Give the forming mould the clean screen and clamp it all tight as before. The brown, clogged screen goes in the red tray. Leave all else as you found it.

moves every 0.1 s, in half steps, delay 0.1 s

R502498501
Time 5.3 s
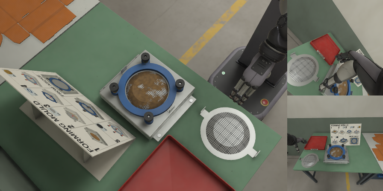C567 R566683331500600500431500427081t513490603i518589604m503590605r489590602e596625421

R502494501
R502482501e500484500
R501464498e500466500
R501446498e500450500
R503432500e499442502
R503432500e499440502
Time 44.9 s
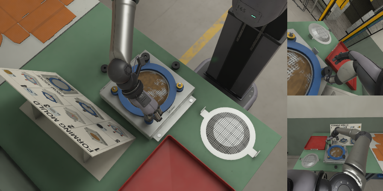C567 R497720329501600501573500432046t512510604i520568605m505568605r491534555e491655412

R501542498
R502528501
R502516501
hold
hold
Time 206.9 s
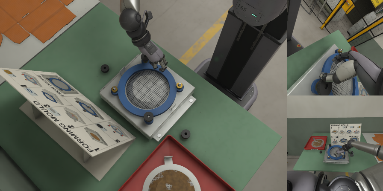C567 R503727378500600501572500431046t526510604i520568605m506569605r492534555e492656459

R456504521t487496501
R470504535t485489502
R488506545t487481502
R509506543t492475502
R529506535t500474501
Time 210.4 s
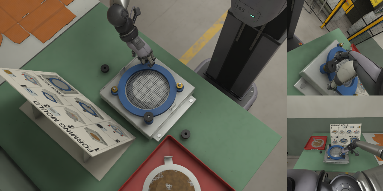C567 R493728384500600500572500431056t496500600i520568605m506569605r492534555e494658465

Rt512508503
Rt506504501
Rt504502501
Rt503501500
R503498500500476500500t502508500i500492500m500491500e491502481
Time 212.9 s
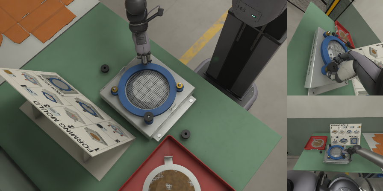C567 R494728386500600500512500401024t512521604i521557605m505557605r492536547e502664478

Rt505528489i497486495m500487495
hold
Rt505526491i498488496m500489496
Rt504524492i498489496m500490496
Rt504521493i498490497m500491497
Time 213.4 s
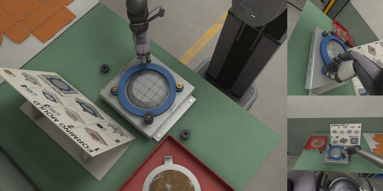C567 R494728386500600500510500400024t512521604i520557605m505557605r492536547e502664478

Rt504520494m500492497
Rt503517495i498492498m500493498
R501498498500498500500t501508498i499496499m500497499
Rt499500500i500501500m501500500
R501498498500496500500t500498500i500502500m500502500
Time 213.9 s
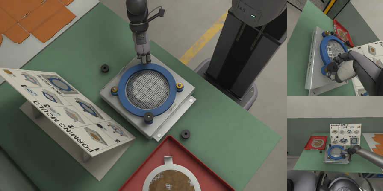C567 R494728386500600500510500401025t512520604i520557605m504557605r492536547e502664478

R501498498500494500500t500498500i500503500m500503500
R501498498500470500500t500497500i500504500m500504500
R501500498502438501500t500491500i500509500m500509500r500499503
R501500498500406500500r500499504
R500498497500388500500t501494500r500499505
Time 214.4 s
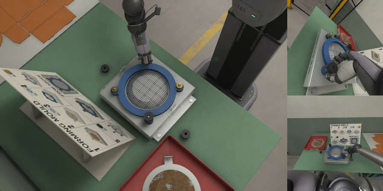C567 R494728386500600501528501404039t512513604i520565605m505565605r492535549e501663477

R501496496498404499500t501498500r500499505e460480435
R503496495497436498500r500499504
Rm501501500
Rt500501500
Rr500500501
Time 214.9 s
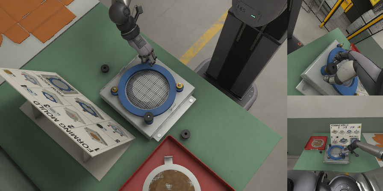C567 R495727385500600500570500429047t513509604i520568605m505568605r492534555e495659467

R501498498
Rt500502500i500498500m500498500
R500498500500470503500t500510500i500490500m500490500
R500500500500426503500t500512500i500488500m500488500
R501500498502386501500t500506500i499495500m500494500
R502500497501364498500t501515497i499493499m499493498r500500499
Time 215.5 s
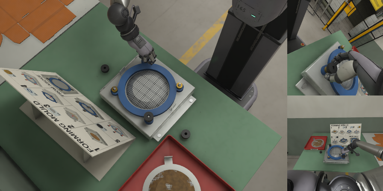C567 R494727386499600500579501439031t513517605i520560605m506561605r492534555e493658464

R502498497501386498500t503530488i498485495m499487494r500500498
Rt505543477i497476491m499479490r500500497
R503496500498478499500t504542476
R504496501500518500500t503542476i497475490m500479490r500500498
R504496501500554500500t502539479i498476491m500481492r500500498
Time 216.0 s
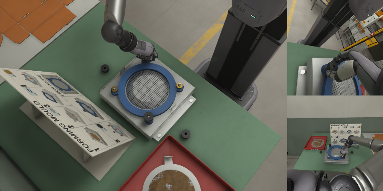C567 R494728385500600500600500497023t515522604i519558605m504557604r492534553e488655448

R504496501500586500500t501535483i497480493m499483493r500500498
R503498502500610500500t502530488i494486496m496486495r500500498
R503496500499622502500t505522492i494490497m498489496r500500498
R502498497500626500500t507514496i496493498m499492497r500500498
R502498494498626499500t507510498i498495499m500494499r500501498
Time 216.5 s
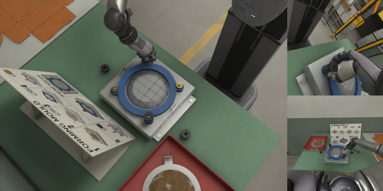C567 R494728386499600501585501448023t509522604i521557605m505558605r492534550e492657461

R502498497498626499500t505508499i499495499m500496499
R502498497497624500500t504511497i499493498m500495498
R502496497497600500500t504515496i498491498m500493498r500501499
R502496497496566499500t504518495i498490497m500491497
Rt505525491i497487496m500488496
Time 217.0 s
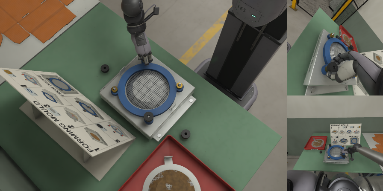C567 R494728386499600502521502402025t512521604i521558605m505558605r492535548e501662477

Rt506528490i497485496m499487495r500501499
Rt506529489i497485495m499486494
Rm499486495
Rt506527491i498486496m500488496
Rt506523493i498489497m500490497
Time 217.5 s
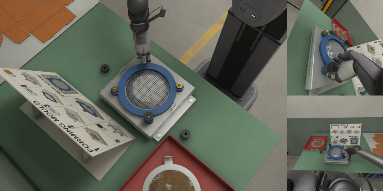C567 R494728386500600500507500400024t511520604i520557605m505557605r492536547e502664479

Rt503511498i499495499m500495499
R501498498500498500500t499500500i499500500m500500499
R501498498500496500500t500499500i500501500m500501500
R501498498500494500500t500498500i500503500m500503500
R501494498t500497500i500504500m500504500
R501488498t501492499i500509499m500509499r500499503
R501480498t501486500i500514500m500514500r500499504
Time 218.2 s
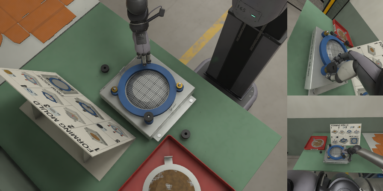C567 R494727385500600500510500400032t511517605i520561606m505561605r492536547e502664479

R501474498t502489500m500511500r500499505
R507464490500498500500r500499505
R514452476500492500500r500499504
R528454446502484501500r500499503
R542464415502476501500e444450417
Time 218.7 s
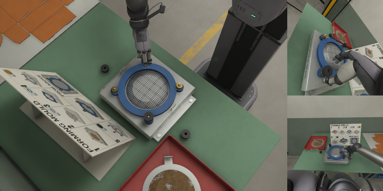C567 R495721384500600500512500401057t513505605i520574606m505573605r492534554e502663479

R555480387500470500500r500500501
R563492371501466498500t500501500r500500501
R568496364500464497500
R571498364500464500500
R571500364498464499500
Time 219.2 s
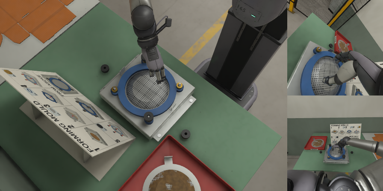C567 R505717362500600501532501405056t513505605i520574606m505573605r492534555e491653457

R571500364497464500500
R571506364498464499500e501508342
R571514367498464499500e511526349
R567536373498464499500
R560564386498464499500
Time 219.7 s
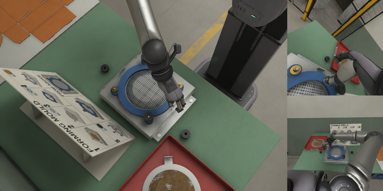C567 R518719336500600501553501415056t513505605i520574606m505573605r492534555e488650426

R552588405497464500500
R542602422499466502500
R533600442499472502500
R524588456
R518564471
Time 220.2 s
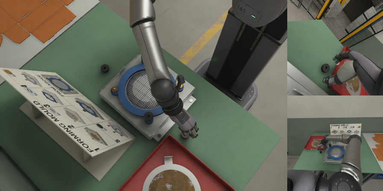C567 R527735319500600501571501429056t513505605i520574606m505573605r492534555e495663403

R511538484
hold
hold
hold
R502500501500498500500
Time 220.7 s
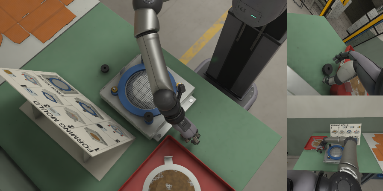C567 R528742317500600500572501431056t513505605i520574606m505573605r492534555e498669398

hold
hold
hold
R502502501m500499500
R502516501t500509500i500492500m500491500
R502532501t500511500i500489500m500488500e506526499
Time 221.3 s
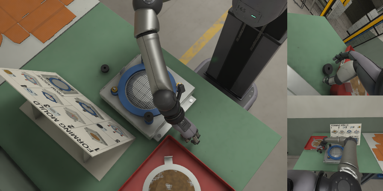C567 R528742317500600500573500432056t513505605i520574606m505573605r492534555e498670398

R503532502t500511500i500490500m500488500
R502522501t500510500i500488500m500489500
Rt500509500i500494500m500495500
Rt500504500i500494500m500496500
Rt500501499i499498499
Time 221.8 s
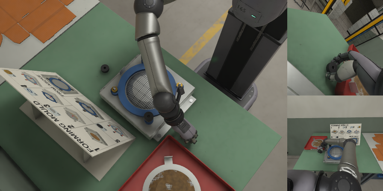C567 R528747317500600501573500432028t513519605i520559606m505558606r492534555e499673398

Rt500507498i499495498m500496498r500500499
Rt501513496i499493498m500494497r500500497
R502498501t501514497m500494498
R502486501t501514497i499493499m500493498
R502470501r500500498
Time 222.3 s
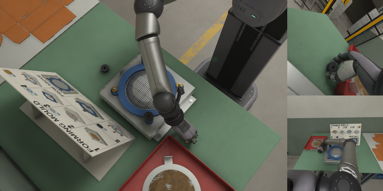C567 R528747317500600501573500432025t513520604i520557605m505557605r492534553e499673398

R501446506i499492498r500500498
R501424513r500500498
R499404533
R497390554i499493498r500500498e462430564
R495390580
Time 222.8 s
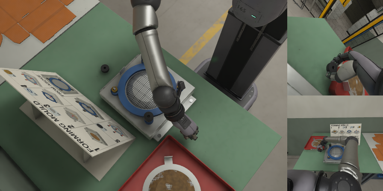C567 R528737318500600500573500431025t513519604i520557605m505557605r492534551e496666400

R492398602
R490424622500500500500r500501498
R490450637
R491476638
R493494629e487502630
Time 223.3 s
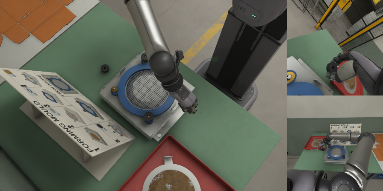C567 R526720337499600500573500431025t513519604i520557605m505556605r492535548e489654420

R495514601r499501499e494512603
R497528571
R499528540
hold
hold
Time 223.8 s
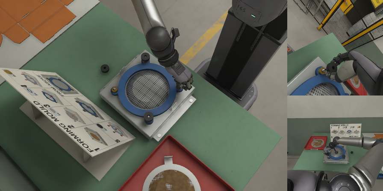C567 R524721356500600500573500431025t513519604i520557605m505556605r491536547e487655438

hold
hold
hold
R501502498
R501504498
R501508498
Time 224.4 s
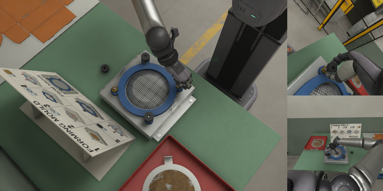C567 R524723357500600500573500431025t513519604i520557605m505556605r491536547e487656439

R501510498
R501512498
R503512500
R503512500
R503512500t501510498i499495499m500496499
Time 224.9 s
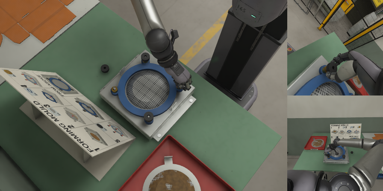C567 R524725357500600500573500431025t513519604i520557605m505556605r491536547e487656438

hold
hold
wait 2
Rt500505499i499497499m500498499
R501500498500498500500t500499500i500499500m500499500
R501500498500496500500t500498500i500502500m500502500
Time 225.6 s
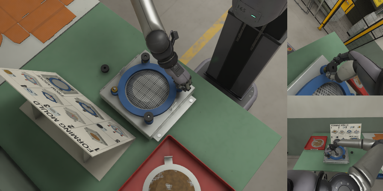C567 R524726357500600500573500431026t513519604i520558605m505557605r491536547e487657438

R506500499500494500500t500497500i500503500m500503500
R524500497500498500500t500497500i500504500m500504500
R545500492500504500500t500493500i500508500m500509500r500499502
R555500485t500492500i500509500m500509500r500499504
R554500479r501499504
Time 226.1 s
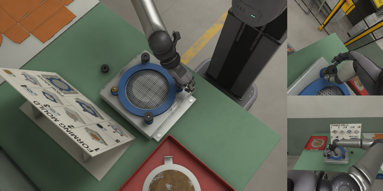C567 R527727357500600500573500432043t512509605i520564606m505564605r491535548e487657436

R542498468i500503500r501499505
R529498459t501507500r500499505
R508498454t498510500
R488498455t494511500e501514474
R469500468t491510500r500500501e499516494
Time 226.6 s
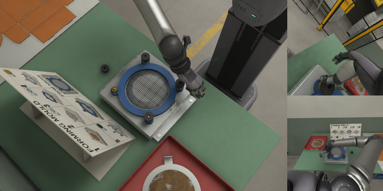C567 R534726352500600501572500431051t522505604i520569606m505569605r491534555e487655428

R455500483t487506500
R454504507t487499500
R458504525t489493500
R475504539t494489500
R496502544t499487501
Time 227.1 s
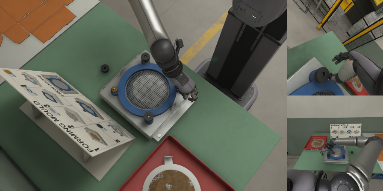C567 R527726350500600500573500431038t506518603i520569606m505569605r491534555e487657429

R518500537t502489501
R533498526t506492501
R542498510t509495501
R545498495t511500501
R539498476t510505501
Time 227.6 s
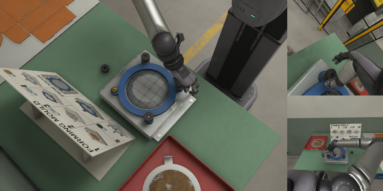C567 R529727355500600500573500431057t506500604i520569606m505569605r491534555e487656434

R529498462t508509501
R508500454t502512500e503508461
R488500455t497513500
R469500468t494512500
R457500482t492509500
